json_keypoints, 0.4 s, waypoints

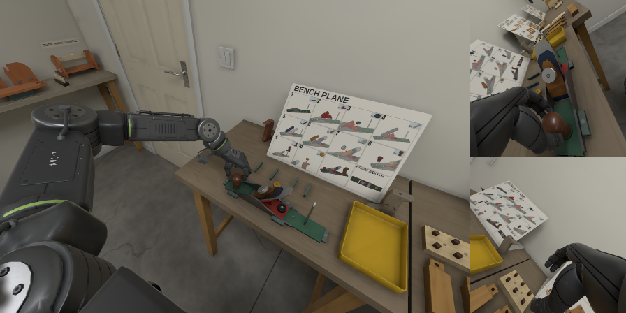R 431 -399 1041, 41 9 -91, 89 19 42, 52, tips 11 7 104, 18 72 105, 3 72 105, -8 31 50, -17 32 45. L 500 228 904, 0 2 -100, -35 94 2, 30, tips 14 -18 104, 21 -61 105, 5 -60 105, -8 -34 50, -18 -33 45. Base. Camera 126 38 1378, 66 35 -67, 47 -88 0
{"right": {"points": [381.5, -410.1, 1150.1, 398.8, -406.1, 1026.1, 463.0, -392.7, 1056.5], "thumb": [10.5, 7.2, 104.2], "index": [17.7, 72.1, 105.1], "middle": [3.4, 71.9, 105.3], "ring": [-8.1, 31.2, 50.1], "little": [-17.3, 31.6, 45.3]}, "left": {"points": [499.9, 225.9, 1024.1, 490.8, 251.4, 904.5, 508.2, 204.4, 903.7], "thumb": [14.4, -17.9, 104.3], "index": [20.6, -60.8, 105.2], "middle": [4.6, -60.4, 105.1], "ring": [-8.2, -33.5, 49.8], "little": [-17.8, -33.4, 44.5]}, "base": [0.0, 0.0, 0.000]}

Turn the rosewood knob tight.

{"right": {"points": [382.2, -409.1, 1150.4, 399.3, -405.6, 1026.3, 463.2, -392.8, 1056.2], "thumb": [10.8, 7.4, 104.1], "ring": [-8.3, 31.2, 49.7], "little": [-16.1, 31.5, 45.6]}, "left": {"points": [499.7, 226.8, 1023.5, 505.9, 244.1, 903.6, 492.5, 211.4, 903.4], "thumb": [14.2, -38.0, 98.5], "index": [19.0, -48.7, 102.5], "middle": [4.7, -48.6, 101.4], "ring": [-8.2, -33.6, 48.7], "little": [-17.9, -34.3, 42.8]}, "base": [0.2, 0.0, 0.000]}
